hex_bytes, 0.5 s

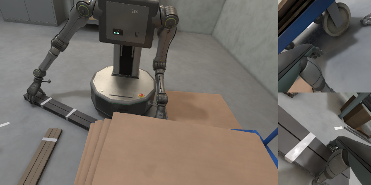R -788 1088 1113, -4 99 15, -38 12 -92, 104, tips 21 -10 148, 24 112 149, 4 112 149, -15 110 145, -32 109 129. L 254 1026 819, 4 100 -4, 5 4 100, 114, tips 18 20 143, 25 -132 144, 5 -132 145, -15 -133 141, -33 -130 117. Camera 1125, 7 63 77, 99 -12 0

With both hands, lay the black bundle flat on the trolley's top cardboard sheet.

B2FAD87617E37D66B83687EC8098008008008008008008008008008008008008008007FF8008008007FF000800800800800800800800800800800800800800800800
